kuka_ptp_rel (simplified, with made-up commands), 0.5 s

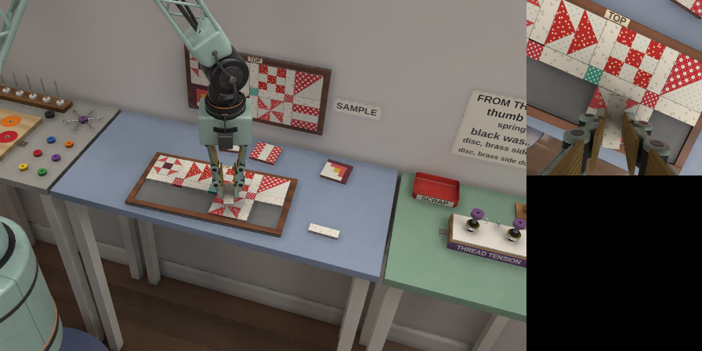R joints 51 26 125 -1 28 -69, 404 -469 79, 0 -2 -100, 32 -95 2, 24. Torso joints 57. Base. Camera -482 -810 972, 72 20 -67, 30 -95 3

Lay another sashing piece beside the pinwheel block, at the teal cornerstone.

PTP_REL {A1 -2.50, A2 -1.69, A3 6.45, A4 -0.22, A5 -5.16, A6 16.50}
GRIP(18.6)
